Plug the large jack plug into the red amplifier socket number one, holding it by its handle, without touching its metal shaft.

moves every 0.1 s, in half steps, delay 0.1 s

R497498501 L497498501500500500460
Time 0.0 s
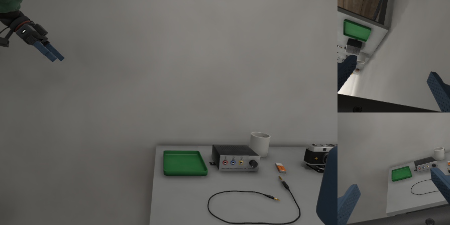C512 R530508260497507600600505503110e450568135 L398491428563573526470492595110e445411331

L502496501502500501460
L512492500503502502460
L527482497507506504460
L547472495511508504463
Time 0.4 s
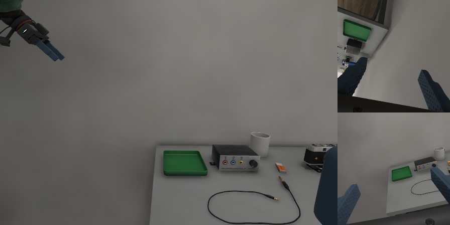C512 R530508261497507600600505503110e450568135 L401489428562574527472490595062e447413327

R497496501 L566466490517512507500
L584462486522514510500
L594462485524516511500e539570384
L597464484524518514500e535574388
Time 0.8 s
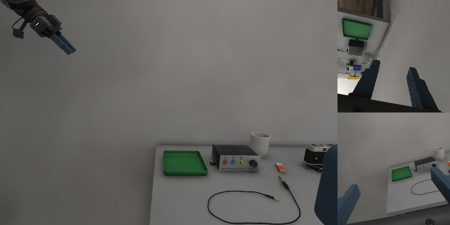C512 R530508260497507600600505503110e450568135 L418482425560574531482474595043e454423307

L594472485524518514500e549600408
L591478486524516514500e572640431
L590488488523516513500e582668455
R500498504 L591494486522518515500e577680466
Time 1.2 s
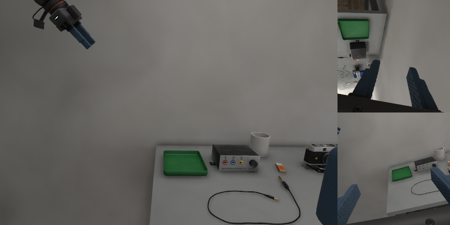C512 R530508260497507600600505503110e450568135 L437477421556574537497457590043e466446294

L592498484522518515500e563676472
L587500481520518514500e545658470
L586506478520518514500e536664477
L586514478519520515500e530668485
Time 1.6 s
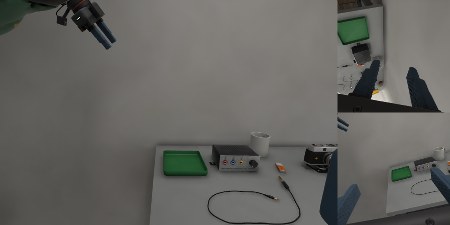C512 R530508260497507600600505503110e450568135 L457477416553575541514445582043e476479289

L589518482521520516500e520664489
L592526481520520518500e509654492
L592530477518520517500e502652497
L590536476518520517500e495650504
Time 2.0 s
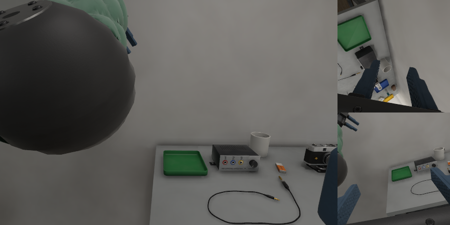C512 R530508260497507600600505503110e450568135 L477483411548575544533437571043e479509288

L588538475517522519500e489640503
L591546474516522521500e484634504
L591550474514522520500e480624507
L589554473514522520500e476604498
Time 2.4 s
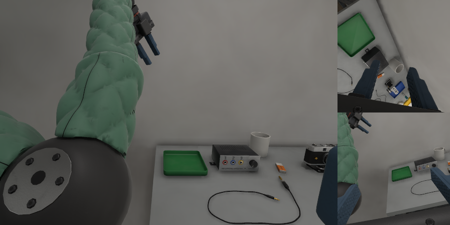C512 R530508260497507600600505503110e450568135 L496492405544577546552436557043e477535290

L587552474512522519500e475592499
L586554471512522519500e474594513
L582556474511520518500e476578509
L584560475510522519500
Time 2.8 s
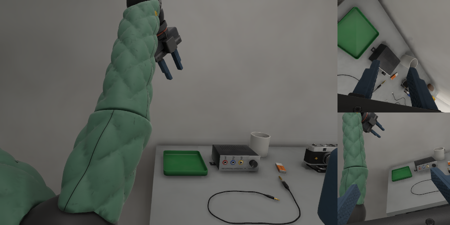C512 R530508260497507600600505503110e450568135 L515504399540579547569441542043e472553292

L582556471508522518500
R497496501 L582558471508522518500e481560521
L584560470506522517500e483562534
L584564475505522519500
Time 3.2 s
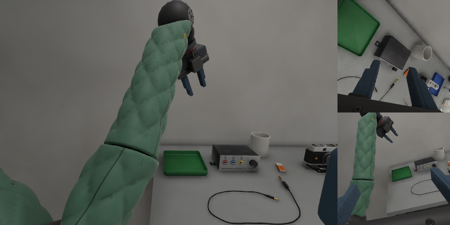C512 R530508260497507600600505503110e450568135 L532517392535581546582449527043e468563294

L585560473503524518500
L584556470503524518500
L583554469503524518500
L587554469502526517500
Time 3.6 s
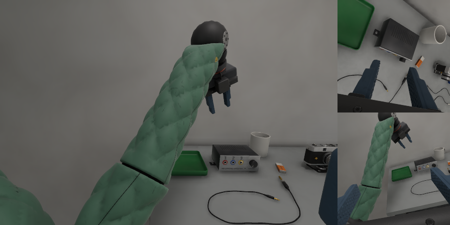C512 R530508260497507600600505503110e450568134 L551530385531585543592461511043e467566295

L588550472500526516500
L588548472499524518500
L590546471499526518500
L588546475497528517500
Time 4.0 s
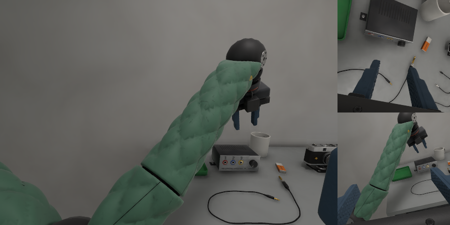C512 R530508260497507600600505503110e450568134 L570541379526589538596474494043e470563299

L585550477496528514500
L578556481495522513500
L569556484497510510500
L563556490500504507500
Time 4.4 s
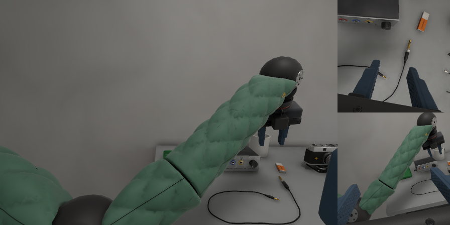C512 R530508260497507600600505503110e450568134 L587554374521592532597485480043e473557305

L559560490501502505500
L554560494501500505500
L545558498500500504500
L535546499501500503500
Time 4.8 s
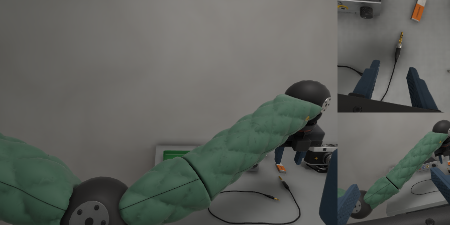C512 R530508260497507600600505503110e450568134 L598567372516593533597490479043e476553311

L522530501
L511514502500500500500
hold
hold
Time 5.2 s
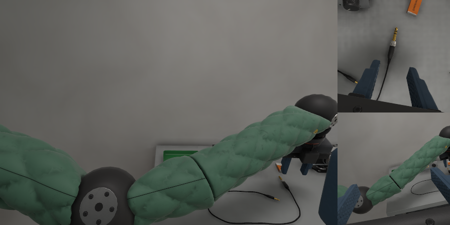C512 R530508260497507600600505503110e450568134 L602572372516593533597491479043e477552313

hold
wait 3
L495494504
hold
hold
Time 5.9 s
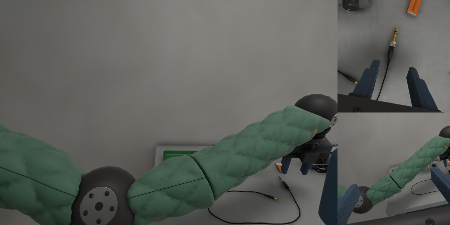C512 R530508260497507600600505503110e450568134 L602572372516593533597491479043e477552313

hold
L497504505501500503500
L498514508
L500530516501500505500
L501544522501500510500
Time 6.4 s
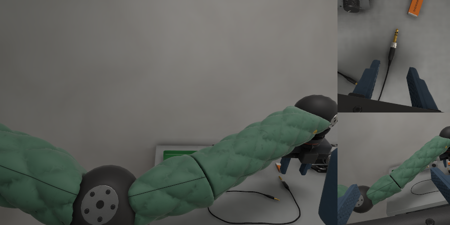C512 R530508260497507600600505503110e450568134 L602574373514593534598492479043e477552315

L500548523503500511500
L500544521502500508500
L500536516
L499526513
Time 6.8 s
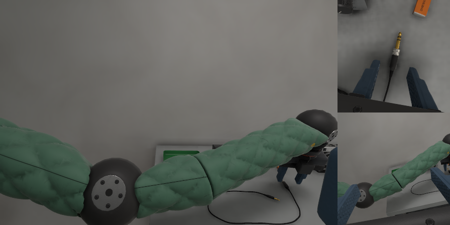C512 R530508260497507600600505503110e450568134 L603585377507593535598500479043e478551321

L498518508
L499510506
L498504503
hold
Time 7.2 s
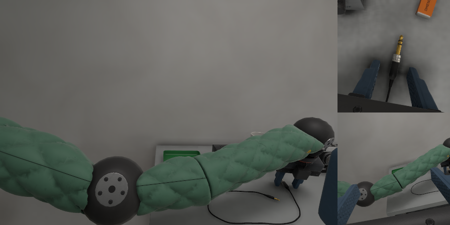C512 R530508260497507600600505503110e450568134 L603589378508593535598500479043e478551323

hold
L496496502500500500460
L496496502500500500460
L496496502500500500460
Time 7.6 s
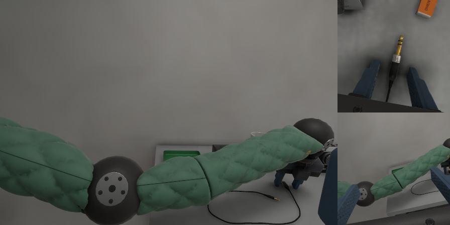C512 R530508260497507600600505503110e450568134 L603589379508593535598500479022e478551323

L497498501500500500478
hold
hold
L496496502
L492490502
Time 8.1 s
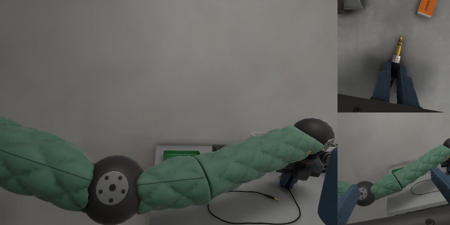C512 R530508260497507600600505503110e450568134 L603589379508593535598500479011e478551323

L486482501e502496517
L472468500e496508502
L456462500500498500500
L434464499499492495500
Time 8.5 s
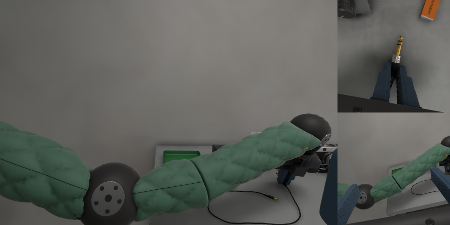C512 R530508260497507600600505503110e450568134 L598584378508593535598499480011e476556319

L414476501499486490500
L401488503500484488500
L400494509500482488500
L404498514500480488500
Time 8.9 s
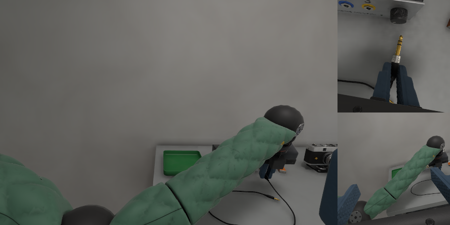C512 R530508260497507600600505503110e450568134 L579580379513593535599490490011e466572305

L415498515500480488500
L431498511499482490500
L448498509500488493500e480528491
L468498507499494497500
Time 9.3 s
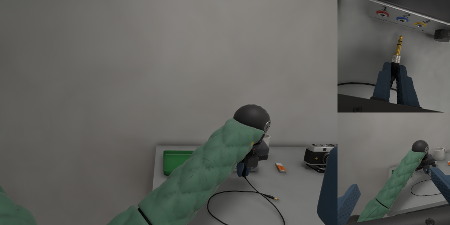C512 R530508260497507600600505503110e450568134 L565580381516592536598482501011e460580298

L480500507
hold
hold
hold
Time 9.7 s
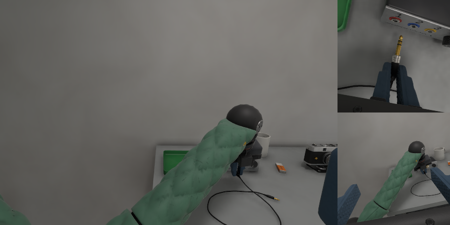C512 R530508260497507600600505503110e450568134 L563580381515592536598483502011e459581298

L490498506
L482498508499498497500
L480498514
L484498516
L489500519
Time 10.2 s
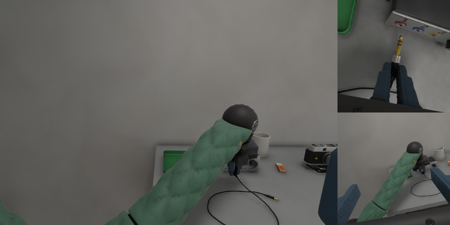C512 R530508260497507600600505503110e450568134 L560580383516592536598481503011e458583298

L493498519
L497496521
L497496521
L497498521
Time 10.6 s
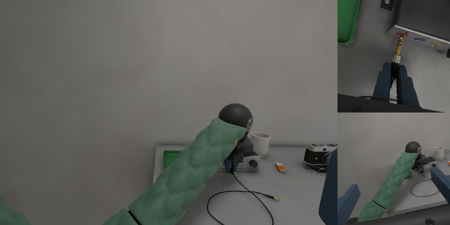C512 R530508260497507600600505503110e450568134 L559581387516592536598482503011e458583300

L498498524
L497498526
L496498530
L497498529
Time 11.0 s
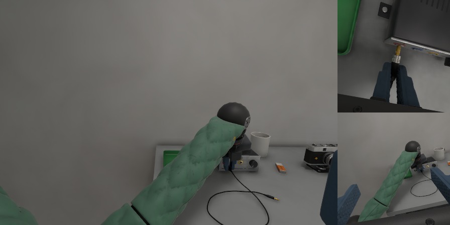C512 R530508260497507600600505503110e450568134 L559581391516592536598482503011e459582303

L496498530
hold
R498496503
hold
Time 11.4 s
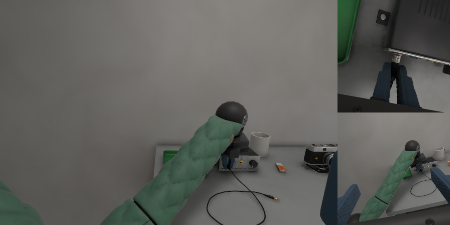C512 R530508260497507600600505503110e450568135 L559581393516592535598482503011e460582304

hold
R496498502 L498498508
L498498503501500498500
L497498501
L498498499
